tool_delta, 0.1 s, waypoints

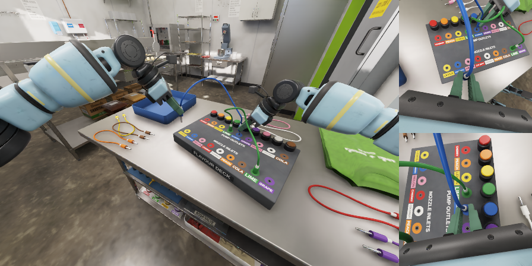R 182 321 465, -45 84 30, 55 0 83, 14. L -71 218 422, 53 83 16, 29 0 -96, 13. Base. Head 0 37. Camera 1286, 0 60 80, 100 0 0

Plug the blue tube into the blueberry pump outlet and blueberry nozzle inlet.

R499500501500500500486 L501500500500500499488 B501500500 E499500
